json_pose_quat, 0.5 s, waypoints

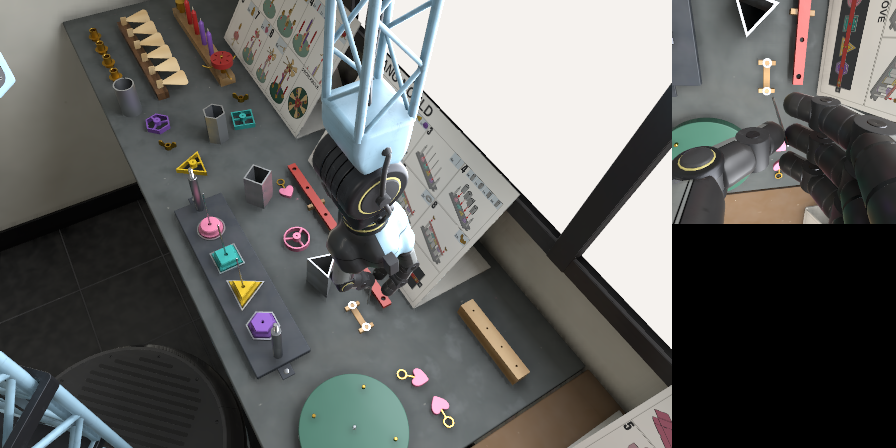R 246 -515 191, 12 -14 -98, 68 -71 19, 0, tips 0 -12 175, 30 8 177, 0 11 179, -30 7 177. Camera -172 -514 905, 57 9 -82, 23 -97 6
{"arm": {"position": [0.246, -0.515, 0.191], "rotation": [0.091, 0.924, 0.371, 0.031], "gripper": 0.000, "thumb": [0.000, -0.012, 0.175], "index": [0.030, 0.008, 0.177], "middle": [0.000, 0.011, 0.179], "ring": [-0.030, 0.007, 0.177]}}

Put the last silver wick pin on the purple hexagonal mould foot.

{"arm": {"position": [0.206, -0.387, 0.187], "rotation": [0.086, 0.924, 0.373, 0.024], "thumb": [0.000, -0.008, 0.173], "middle": [0.000, 0.005, 0.176], "ring": [-0.030, 0.008, 0.176]}}
